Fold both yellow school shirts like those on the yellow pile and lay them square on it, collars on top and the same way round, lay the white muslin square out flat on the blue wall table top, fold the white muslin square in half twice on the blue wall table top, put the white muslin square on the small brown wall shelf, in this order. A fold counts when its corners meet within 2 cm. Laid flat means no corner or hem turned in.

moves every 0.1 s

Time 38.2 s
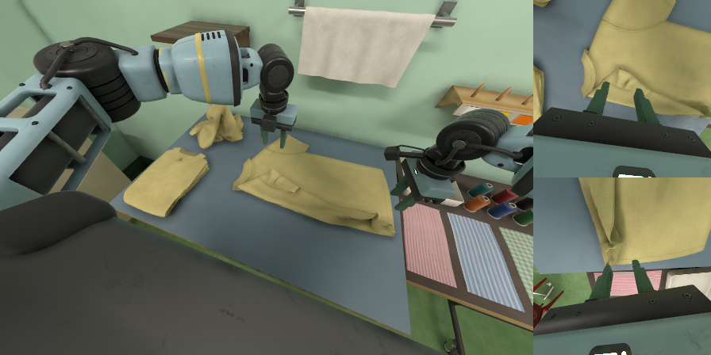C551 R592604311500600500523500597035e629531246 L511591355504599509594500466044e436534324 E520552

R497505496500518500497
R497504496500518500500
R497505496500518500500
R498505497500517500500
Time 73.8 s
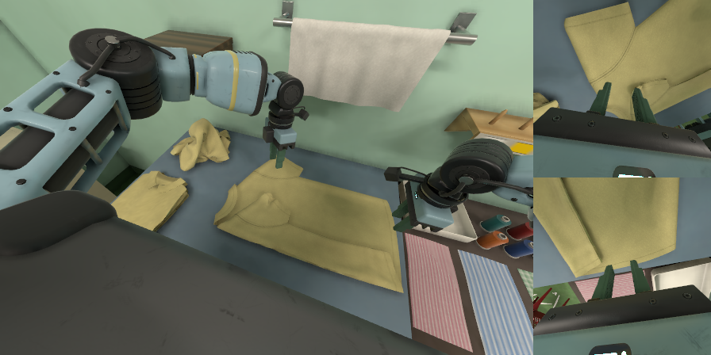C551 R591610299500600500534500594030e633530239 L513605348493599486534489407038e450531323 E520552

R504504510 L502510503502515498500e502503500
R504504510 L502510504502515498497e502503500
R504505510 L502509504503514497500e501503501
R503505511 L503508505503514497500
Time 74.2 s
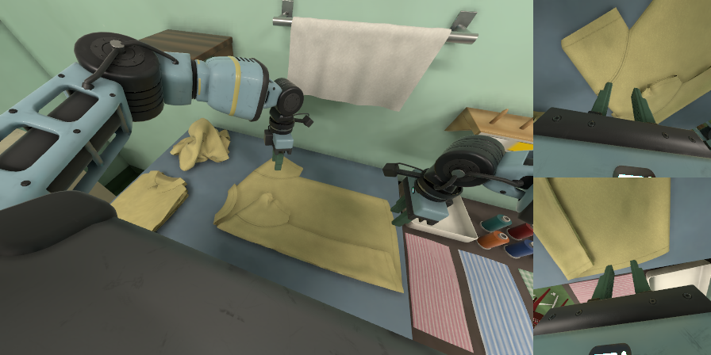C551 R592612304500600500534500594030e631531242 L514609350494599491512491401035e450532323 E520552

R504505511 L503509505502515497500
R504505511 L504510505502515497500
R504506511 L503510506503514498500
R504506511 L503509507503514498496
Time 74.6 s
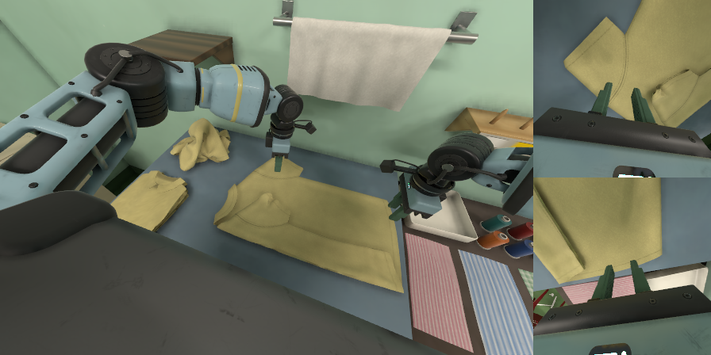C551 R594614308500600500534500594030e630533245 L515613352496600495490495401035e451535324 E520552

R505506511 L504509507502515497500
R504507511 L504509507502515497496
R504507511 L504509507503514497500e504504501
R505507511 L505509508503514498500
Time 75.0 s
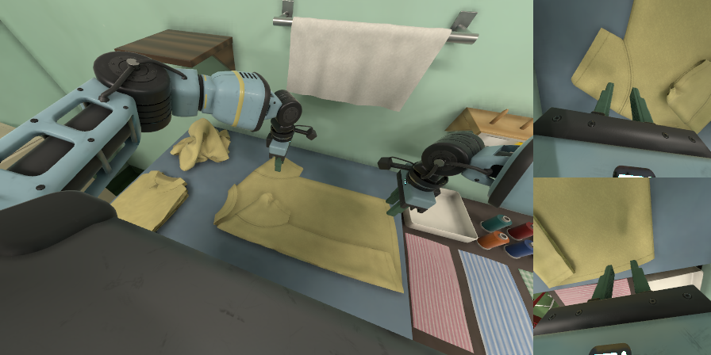C551 R596617313500600500534500594030e628535248 L517617356499600499468499405030e451538324 E520552

R505507512 L505508509502514499500
R505508512 L505508510500513499500
R505508512e493503509 L506509513500512499500
R504509512 L508509515500511500500
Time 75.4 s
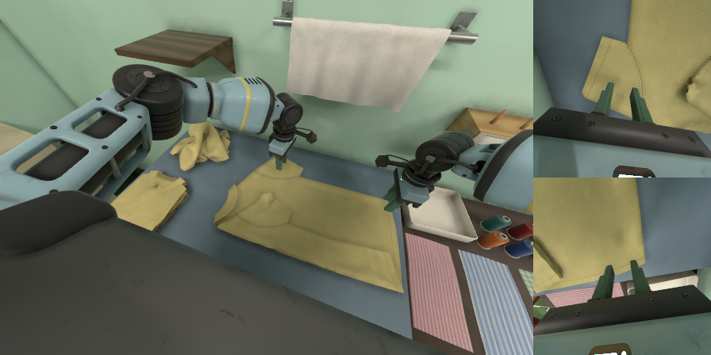C551 R598621319500600500534500594030e625538251 L520621361500600500450500413030e455543323 E520552

R504510513 L509508517501512500500
R505511513 L509509519501512500500
R505510513 L509508521500512500500
R504510512500500500500 L509507520500511500500
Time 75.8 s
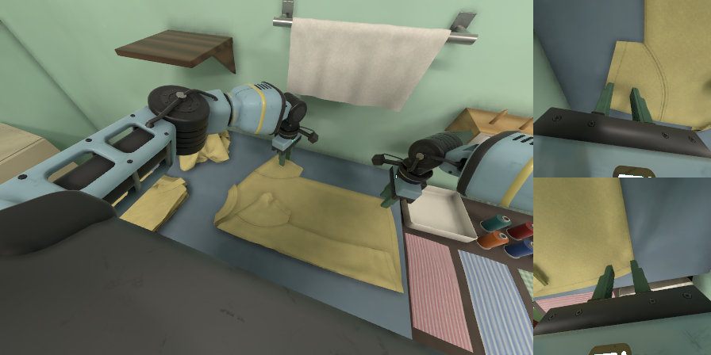C551 R600625324500600500534500594030e622541256 L523625369500600499435499424030e466549321 E520552

R503506507 L505505512501507500500
R501502502
hold
L500499500
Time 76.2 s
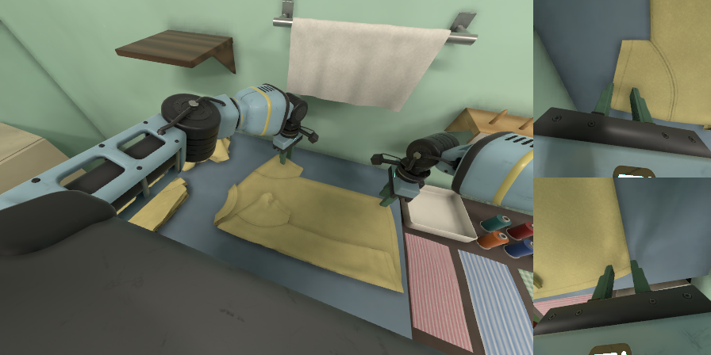C551 R601626325500600500534500594030e621543257 L524625371500600500432500427030e470552319 E520552

hold
R501502501 L501502501
R501504501 L500505501
R501507501 L500507501
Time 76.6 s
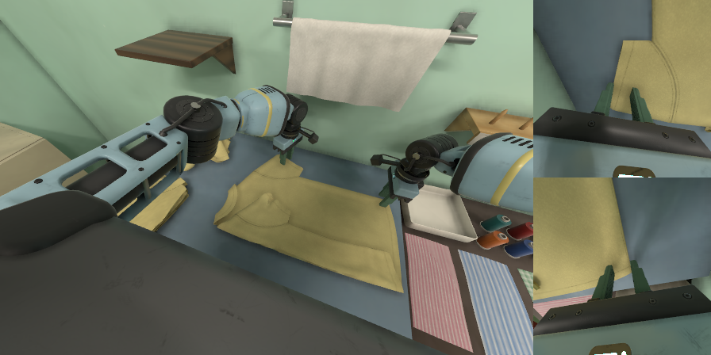C551 R601628326500600500534500594030e620543257 L524627371500600500432500427030e471553319 E520552

R501507501 L500507501
R501507501 L501507501
R502505501 L501505501
R501503501 L500505500
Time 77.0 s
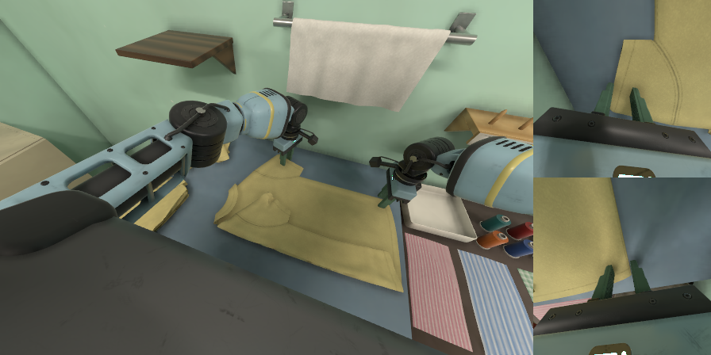C551 R602630326500600500534500594030e620545258 L525628372500600500432500427030e473555318 E520552

R501502501500500500497
hold
hold
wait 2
R500502499500500500490 L499504499499500500490
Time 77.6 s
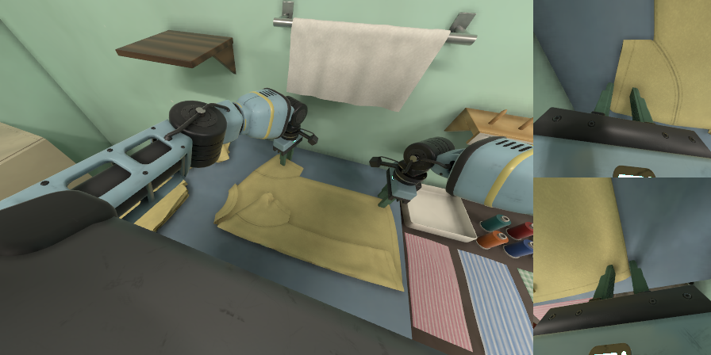C551 R602630326500600500534500594027e620545258 L525628372500600500432500427030e473555318 E520552

R499502498500500500490 L498502497499500500490
R499502497500500500495 L497502496500500500490
R499502496500500500492 L496502497500500500490
R499502496 L496502497
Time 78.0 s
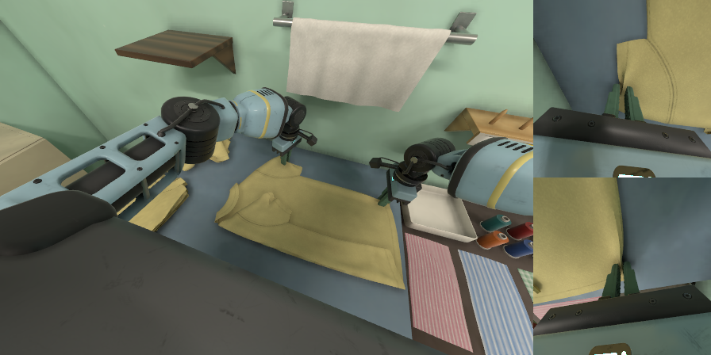C551 R601630325500600500534500594008e621545257 L524628371500600500432501427010e469553319 E520552

R499502496500500500495 L497502496500500500495
R499502496 L497502497500500500495
L497502498
R500502498
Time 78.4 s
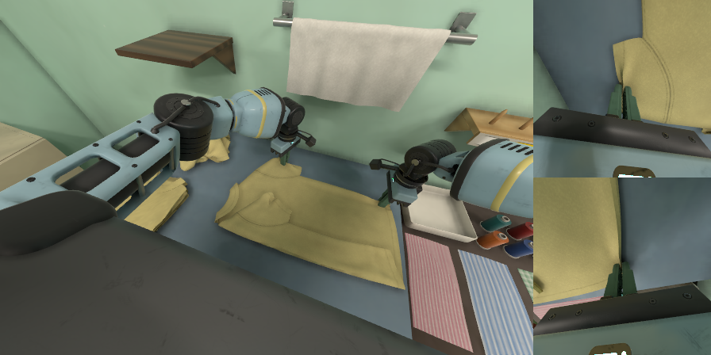C551 R601630324500600500534500594004e621545256 L523628370501600501432501427004e466553320 E520552

hold
L499502499499500501490
hold
hold
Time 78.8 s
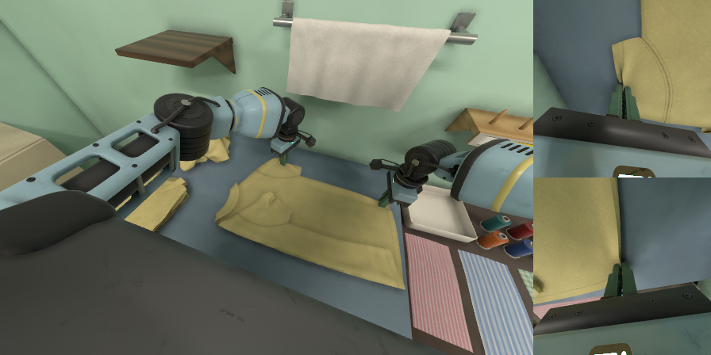C551 R601630324500600500534500594004e621544256 L522628370500600500432500427003e467553320 E520552

R500497498 L499495498502499499500e491489504
R499493497501500499500 L498487495504498499500
R499490497502500499500 L497482493504497498500
R499490497 L497482492504498498500
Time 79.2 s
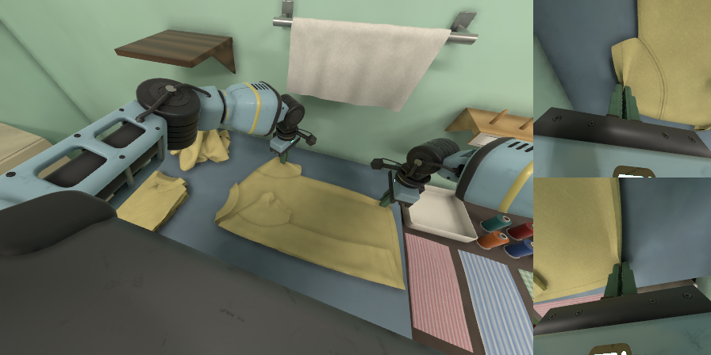C551 R600627323501600502534498594004e623542254 L522623368502600505434505425003e460546322 E520552

R499491497501500500500 L497483492504498498500
R499492496502500499500 L497484491504497498500
R499492495 L496485490504497498500
R498492495501500499500 L496484489504498498500
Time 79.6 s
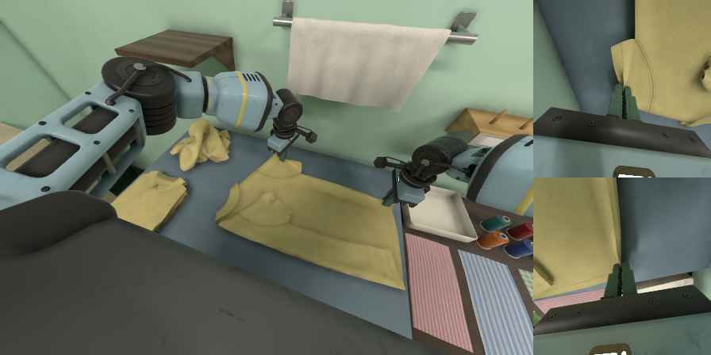C551 R600623321502600504534496594004e625540252 L520616364505599512437512423003e452539324 E520552

R498493495503500499500 L496484488504496498500e486481500
R498493494504500499500 L496485488503494498500
R498493494504500499500 L496484486503494497500
R498493493505500498500 L494484485504494497500
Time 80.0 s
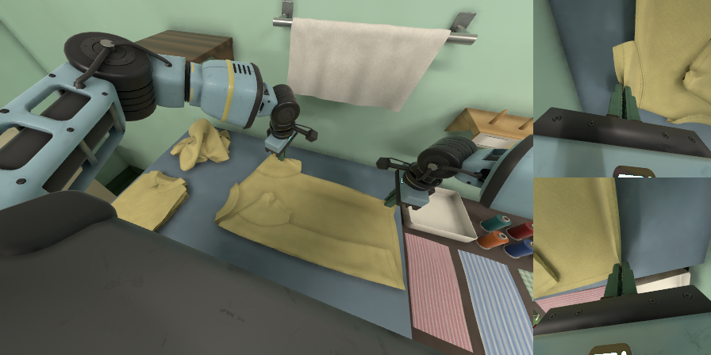C551 R599620319503600509534490594004e627537249 L518609358507598519443519420003e445531324 E520552

R497494492505500498500e505490492 L494485484504494497500
R497494492504500498500e505492492 L494487483503493497500
R497496491504500498500e505495492 L493490482503493497500
R497497491505500499500 L493493481504494497500
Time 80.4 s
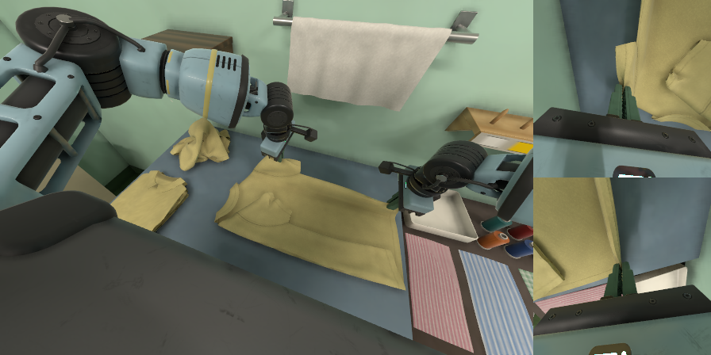C551 R598617315506598516533483593004e630534245 L516603351510596525453527416003e439525322 E520552

R497498491506500498500 L493494480505493496500e488487496
R497500490507500497500 L492497478505492495500
R496500489508500497500 L491498476506492495500
R496499489509500497500 L491498475506492495500
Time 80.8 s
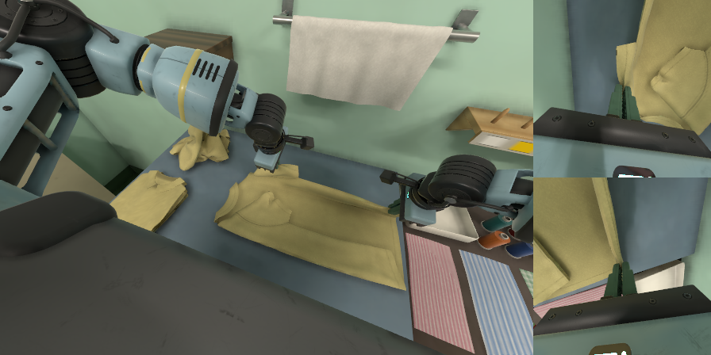C551 R596616310510596526532472590004e633533240 L512601341513593535464537414003e433520321 E520552

R496500489508500497500 L491498476506491494500
R496500489508500497500e505499490 L492499478505491494500
R497500490507500497500 L493501480504493495500
R497501492506500498500 L493503482503494496500
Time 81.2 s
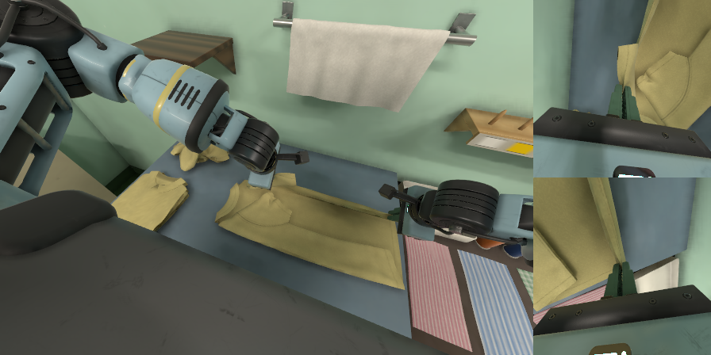C551 R595617306514591538531459586004e635534236 L509601332517588544478547415003e431521321 E520552

R497504492505500498500 L493508482503494496500
R497503493506500498500 L494508483503494495500
R498504493506500498500 L494510484503494496500
R498505493506500498500 L494511485503494496500
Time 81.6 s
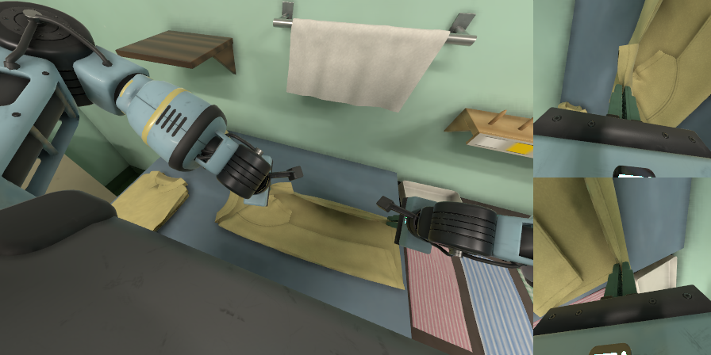C551 R593619303517587546529451582004e637537233 L506605324518585550489552415003e431525322 E520552

R498505494506500498500 L495512486503495495500
R498504495505500498500 L495512487503495495500e506512503
R498504495505500498500e501505499 L495511489503495496500
R498504495504500499500 L496511489502497498500
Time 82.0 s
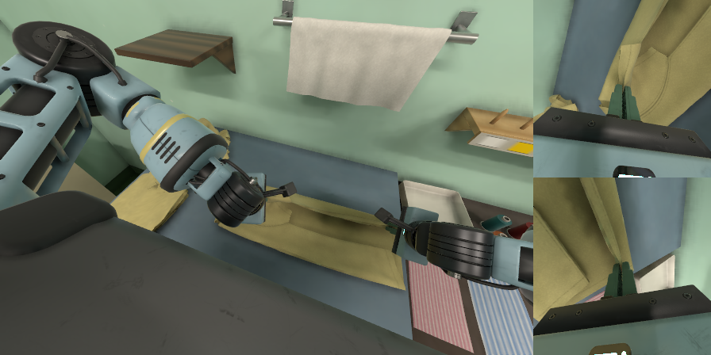C551 R592620300519583552528444578004e638540231 L504609318520581555500557418003e433530323 E520552

R498504496504500499500 L496512490501498498500
R498505495504500499500 L496513490502497497500
R498506495504500498500 L496513491502497497500
R499506496504500499500e501513496 L497514491502497497500
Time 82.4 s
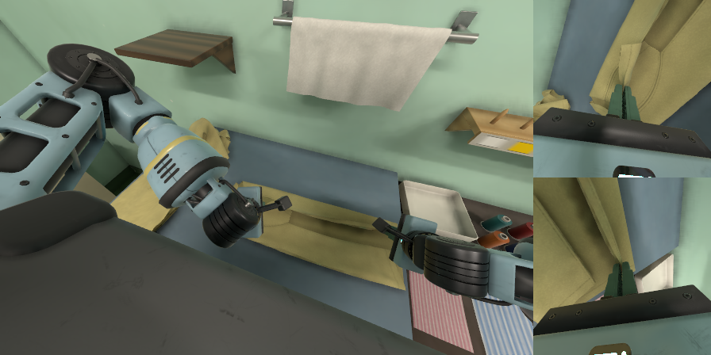C551 R591622298521579557527439575004e638543231 L502615314521578558505559419003e436537324 E520552

R498506496504500499500e502515494 L498514493502497497500
R499504497503500499500e501514495 L498513494502498498500
R499503499502500499500 L498509497501499499500
hold
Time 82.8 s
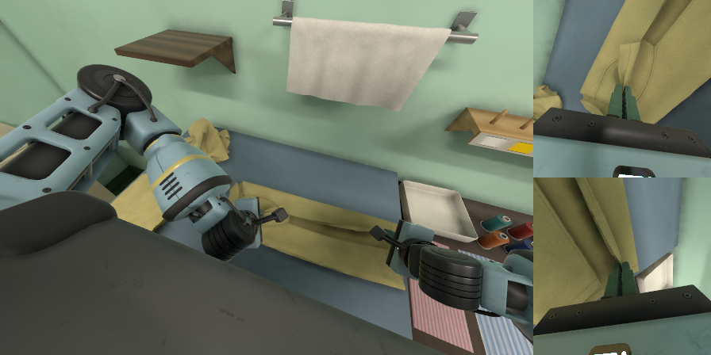C551 R591624297522577560526436572004e639548229 L501620312522576561510560421003e438543324 E520552

L500500500
hold
hold
R500502499 L499503496
R500504498 L497506493
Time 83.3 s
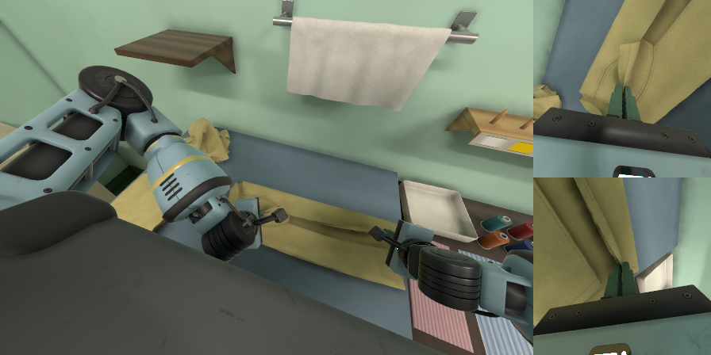C551 R591624297522576561526435572004e639548229 L501620311522576561510560421003e439544324 E520552

R500505497 L497506492
R500504498 L497505493
R499502498 L498504495
R499501499500500500510 L499503497499500500510
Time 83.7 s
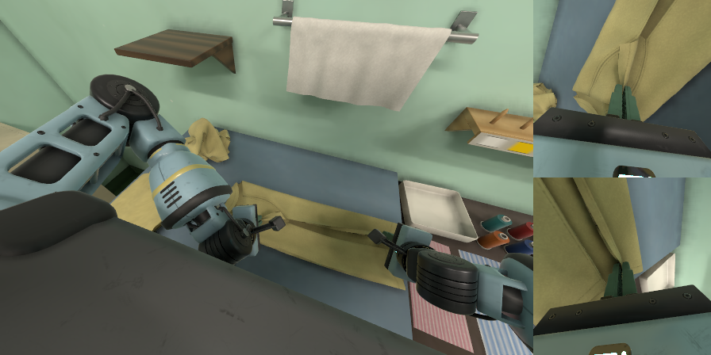C551 R591626296522576561526435572004e638549229 L500623308522576561510560421003e440547324 E520552

R499500499498500501505 L499502497498500501506
R499499499496500501509 L499500498496500501513
R500498499495500502500 L499499499495500501500
R499498498495500502500 L499500498495500502500
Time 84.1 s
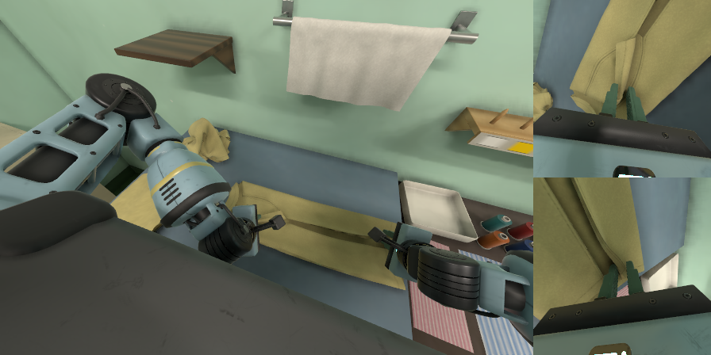C551 R590626295520580557527440575017e639548229 L500623307521580557509556418016e438546324 E520552

R499498496495500502500 L499501496494500503500e499492500
R498500494495500502500 L498501493492500503500
R498500492495500502500 L497501490491500503500
R496500489494500502500 L495501488491500503500
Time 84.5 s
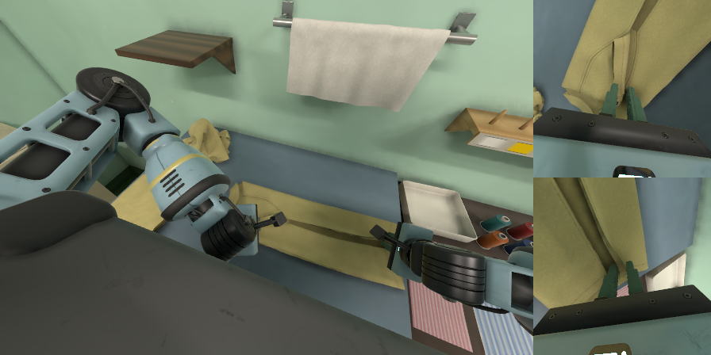C551 R590626293518584551529446579017e639546229 L499624304517586547506547412016e437544324 E520552

R495499488494500501500 L495500487492499503500
R495500487495500501500 L495500487492500503500
R496500488495500502500 L496501488492500503500
R497499490494500502500 L496500491491500503500
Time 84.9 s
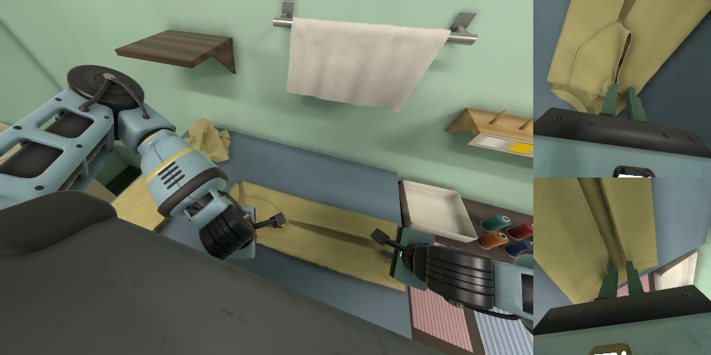C551 R588625287516589544530454583017e639545228 L497624299513592537505536407016e435543324 E520552

R497496491492500503500 L497497494491500503500
R496492491491500504503 L496493497490500504503
R497488492490500504500e500484501 L493488498490500504500e486481498
R498484492489500503500 L492483499490500504500
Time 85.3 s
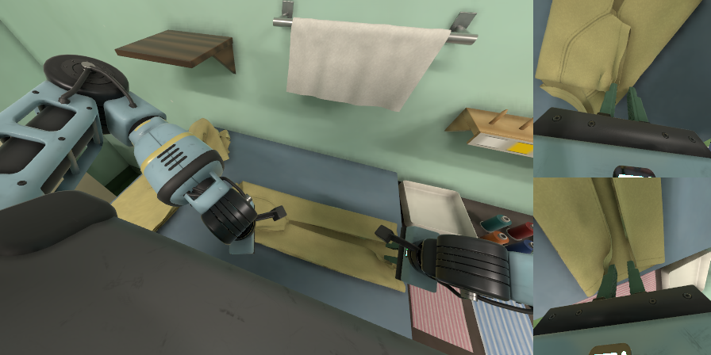C551 R586622283511594532532466589020e639540227 L495621297508597523503522403019e431538323 E520552

R498482493489500503500 L491481500490500504500
R498482495490500504505 L491481501490500503505
R498483497492500503500 L492482503492500502500
R498483499494500502504 L493484506496500501504
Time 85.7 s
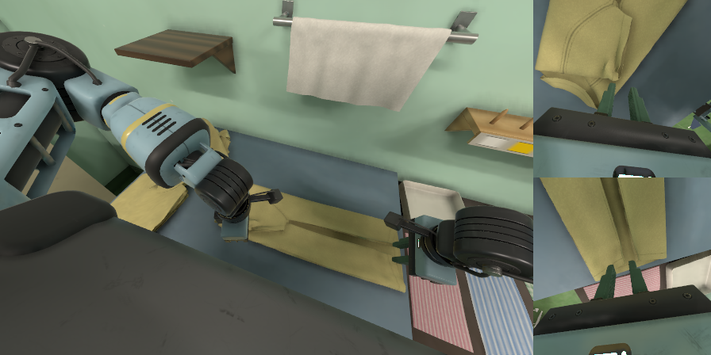C551 R585614281506598518533481592025e639534227 L491613297504600509502509400024e422531321 E520552

R498484500495500502500 L493484510498500501500
R497484500495500502504 L493484514498500501504
R496485500495500501500 L494485517497500501500
R495484502495500501504 L494485520497500501504
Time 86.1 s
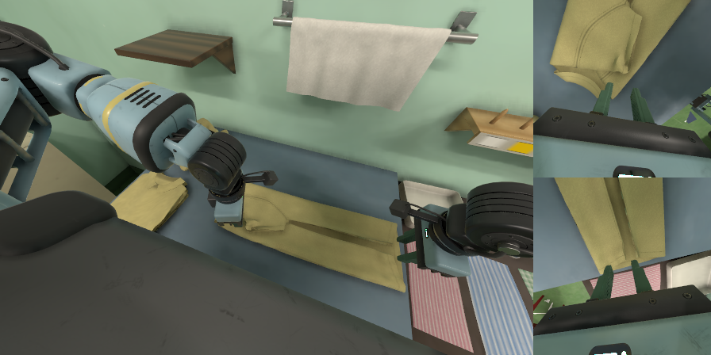C551 R584607281504599510534489594033e638531228 L488606303502600505502505400032e415527318 E520552

R495484503495500502500e496489507 L494485523498500501500
R495485502495500502504 L495484525498500501504
R494485503495500502500 L495484528498500501500
R494486503495500502500 L495486527498500501500
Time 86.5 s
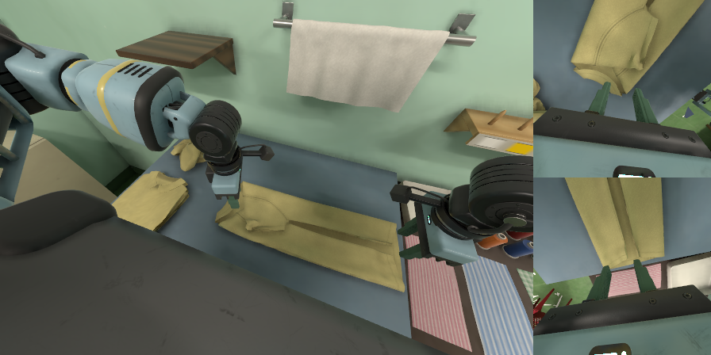C551 R582601283501600503534497594041e636528231 L485600314501600501502501400040e410526316 E520552

R497490503 L497491517
R499497501499500500500
hold
hold
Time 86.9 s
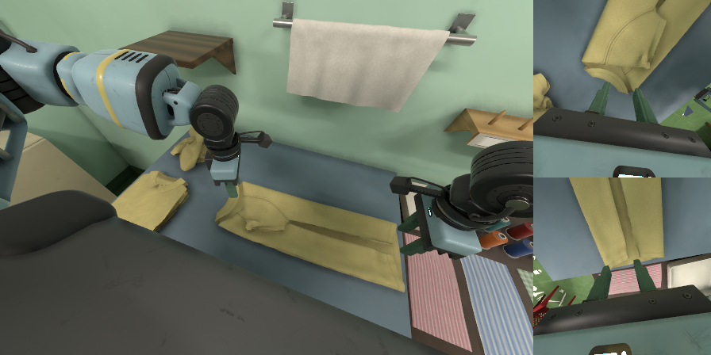C551 R581598283500600500534500594041e636526232 L484597318500600500502500400040e409525315 E520552

hold
B500496500
B500490500
B500484500
